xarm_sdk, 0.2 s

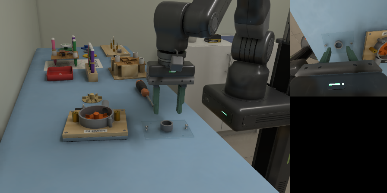R 452 218 883, 0 0 -100, 99 -14 0, 50. Base. Camera 682 799 1172, -26 -89 -38, -96 27 3
arm.set_servo_cartesian([452.0, 217.9, 883.0, 180.0, 0.1, 81.7])
arm.set_gripper_position(383)
base.move(0.0, 0.0, 0.0)

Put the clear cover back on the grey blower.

arm.set_servo_cartesian([451.5, 218.2, 866.2, 180.1, 0.1, 81.7])
base.move(0.0, 0.2, 0.0)
